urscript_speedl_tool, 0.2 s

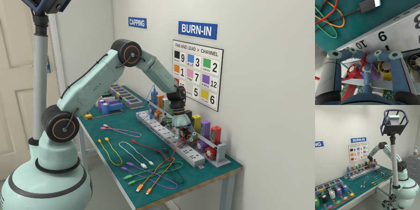R 130 639 1101, 16 95 -28, 55 15 82, 9, tips 0 -16 133, 5 3 127, -14 7 133. Base. Camera 683, 0 37 93, 100 1 0

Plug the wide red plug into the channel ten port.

speedl(in_tool([0.002, 0.004, 0.008, 0.01, -0.01, 0.04]), a=5)
rq_move(255)
set_thumb([0.000, 0.000, 0.000])
set_index([0.000, 0.000, 0.000])
set_middle([0.000, 0.000, 0.000])
set_base([0.000, 0.000, 0.00])
